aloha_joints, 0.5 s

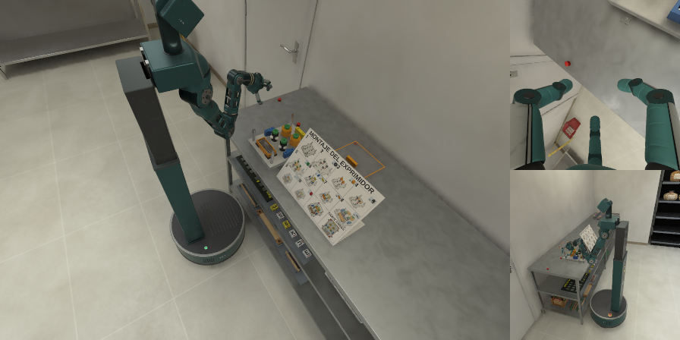R joints -31 20 143 -19 -95 -162, 470 182 181, 45 21 -87, -89 1 -46, 79, tips 0 -48 153, 42 24 153, -42 24 153. Torso joints 644. Base. Camera -99 -847 1005, 29 54 -79, 90 -44 3
[-0.536, 0.346, 2.493, -0.339, -1.664, -2.827, 0.54, 0.000, -0.048, 0.153, 0.042, 0.024, 0.153, -0.042, 0.024, 0.153, 0.644, 0.000, 0.000, 0.000]

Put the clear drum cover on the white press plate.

[-0.282, 0.494, 2.406, -0.342, -1.788, -2.854, 0.43, 0.000, -0.039, 0.151, 0.031, 0.018, 0.151, -0.031, 0.018, 0.151, 0.644, 0.000, 0.000, -0.001]
